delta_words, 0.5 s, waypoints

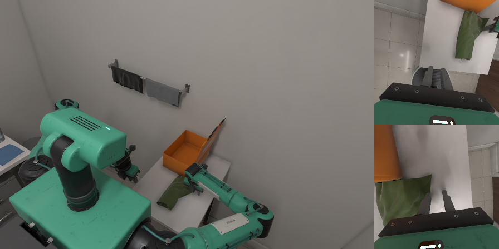R 156 1046 743, 17 97 15, 88 -8 -47, 30. L -174 900 688, 23 96 15, 86 -14 -48, 20. Base. Camera 1063, 6 61 79, 99 -10 0

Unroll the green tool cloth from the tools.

R left 19 up 10 away 11 tipnear 5 cw 1 tipleft 7 close 6 L right 0 B500500500
